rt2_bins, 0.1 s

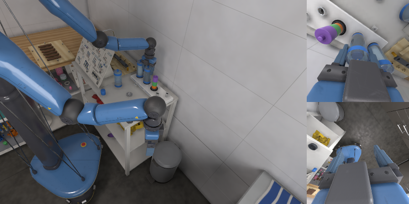R 591 -300 266, 0 0 -100, 0 -100 0, 94. L 607 372 135, 0 0 -100, -85 53 0, 58. Base. Camera 523 -698 931, 10 69 -72, 99 -4 11

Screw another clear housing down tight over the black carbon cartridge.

0 128 128 128 128 128 128 0 128 128 128 128 128 92 57 128 128 128
